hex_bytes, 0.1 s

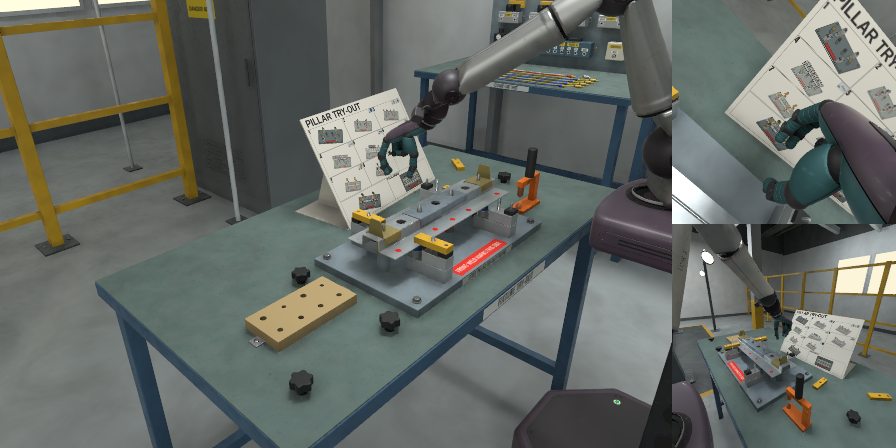R 136 459 1198, 0 100 1, -84 0 55, 43, tips 15 18 125, 24 75 126, 6 76 126, -10 40 66, -21 39 60. Base. Camera 591, -2 45 89, 100 4 0

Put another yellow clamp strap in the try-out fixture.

6A87F683E80480078AA288008008008007D17FA8007DC805800800800800800800800800800
